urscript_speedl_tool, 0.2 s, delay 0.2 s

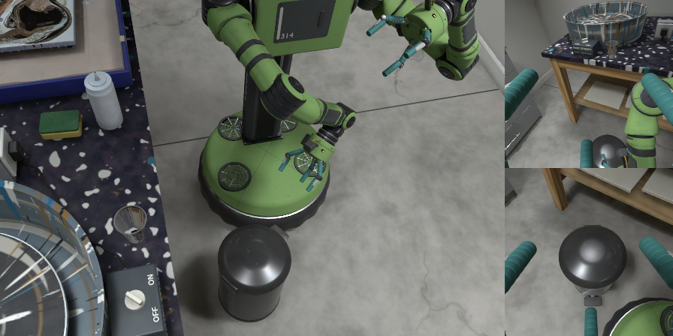R 192 1144 698, -52 60 -61, -85 -40 34, 102. L 318 668 724, -75 18 -63, -65 -36 67, 102. Camera 1825, 5 84 54, 100 -6 0

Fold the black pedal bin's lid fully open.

speedl(in_tool([-0.065, -0.036, 0.054, 0.00, 0.00, 0.00]), a=5) # right
rq_move(0) # right
speedl(in_tool([-0.084, -0.032, 0.016, 0.00, 0.00, 0.00]), a=5) # left
rq_move(0) # left
